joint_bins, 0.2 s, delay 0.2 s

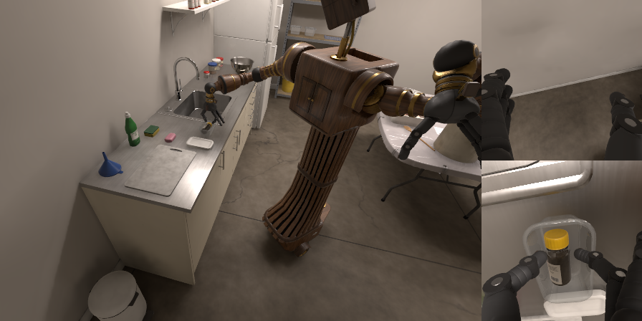R joints -5 61 85 -115 79 45, 436 -591 976, 7 5 -100, -65 76 0, 35, tips 0 -29 143, 23 95 135, 0 24 145, -23 95 135. L joints 35 104 109 -108 94 -55, 452 629 1551, 52 53 -67, 52 -82 -25, 126, tips 0 76 145, 23 -74 147, 0 -74 147, -23 -74 147. Torso joints 932. Camera 1051 721 1844, -44 -63 -65, -85 52 7

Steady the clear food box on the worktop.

128 128 127 129 128 127 127 128 126 128 128 128 128 128 130 128 128 128 128 125 132 128 131 124 130 255 128 128 128 128 128 128 128 128 128 128 128 128 128
